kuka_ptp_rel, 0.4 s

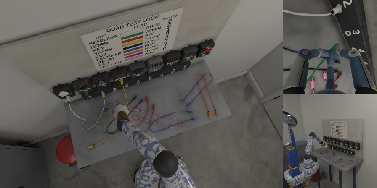R joints -12 22 12 114 -75 20 148, 607 153 67, 66 -1 -75, 37 -86 34, 0, tips 0 -8 133, 5 3 130, -7 6 134. Torso joints 477. Base. Camera 258 120 1225, 30 -10 -95, -31 -95 0

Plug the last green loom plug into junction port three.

PTP_REL {A1 3.52, A2 5.68, A3 2.87, A4 -7.59, A5 3.07, A6 1.24, A7 -6.15}
GRIP(15.2)
